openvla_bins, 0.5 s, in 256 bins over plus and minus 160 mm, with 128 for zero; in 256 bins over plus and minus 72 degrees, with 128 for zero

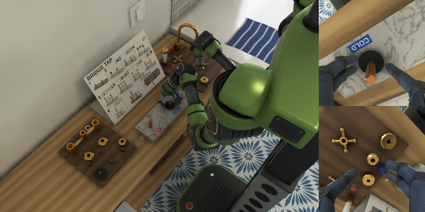R 202 -232 1543, 0 56 83, 9 82 -56, 52, tips 0 -35 145, 12 34 147, -12 34 147. L 54 -15 1462, 2 58 82, -96 23 -14, 53, tips 0 34 145, 12 -35 147, -12 -36 147. Base. Camera 1262, 0 -56 -83

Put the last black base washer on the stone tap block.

128 128 128 128 128 128 104 128 128 128 128 128 128 128 128 128 106 139 68 128 128 128 136 128 133 128 128 124 128 128 125 128 128 128 128
